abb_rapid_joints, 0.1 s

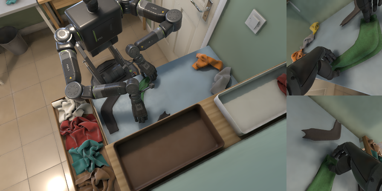R joints 87 25 -77 85 -138 88 -104, 636 -123 21, 0 0 -100, 94 -34 0, 34, tips 15 22 124, 21 71 125, 4 72 125, -12 72 121, -28 74 109. L joints 102 24 -99 120 52 -98 113, 464 55 22, 4 1 -100, -96 -29 -4, 38, tips 15 -20 124, 21 -74 125, 4 -73 125, -13 -74 121, -28 -76 109. Torso joints 191. Base. Camera 902 -295 1043, -33 23 -92, 62 78 -3
T_ROB_R: MoveAbsJ [86.7,25.0,-76.7,84.5,-137.7,88.4,-104.1], vmax, fine, tool0;
T_ROB_R: g_MoveTo 34.0;
T_ROB_R: Set_thumb [15.2,22.2,124.5];
T_ROB_R: Set_index [20.8,71.0,125.1];
T_ROB_R: Set_middle [4.2,71.5,125.5];
T_ROB_R: Set_ring [-12.4,71.5,121.3];
T_ROB_R: Set_little [-27.5,73.6,109.0];
T_ROB_L: MoveAbsJ [101.5,23.7,-98.9,119.8,52.1,-97.8,112.9], vmax, fine, tool0;
T_ROB_L: g_MoveTo 38.4;
T_ROB_L: Set_thumb [14.9,-20.1,124.2];
T_ROB_L: Set_index [21.2,-73.6,125.4];
T_ROB_L: Set_middle [3.8,-73.3,125.1];
T_ROB_L: Set_ring [-12.5,-74.3,121.2];
T_ROB_L: Set_little [-27.6,-75.7,109.4];
Set_torso [191.5];
Set_base [0.0,0.0,0.0];

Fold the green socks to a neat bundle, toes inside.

T_ROB_R: MoveAbsJ [86.9,24.9,-76.6,83.9,-137.6,88.0,-104.5], vmax, fine, tool0;
T_ROB_R: g_MoveTo 33.8;
T_ROB_R: Set_thumb [15.4,21.6,123.7];
T_ROB_R: Set_index [20.8,70.9,125.1];
T_ROB_R: Set_middle [3.7,70.9,124.6];
T_ROB_R: Set_ring [-12.3,71.6,121.2];
T_ROB_R: Set_little [-27.4,73.6,108.9];
T_ROB_L: g_MoveTo 38.7;
T_ROB_L: Set_thumb [15.0,-19.5,124.1];
T_ROB_L: Set_index [20.4,-73.9,124.8];
T_ROB_L: Set_middle [3.6,-73.6,125.2];
T_ROB_L: Set_ring [-12.5,-74.3,121.1];
T_ROB_L: Set_little [-27.4,-76.3,108.8];
Set_base [0.2,0.1,0.0];
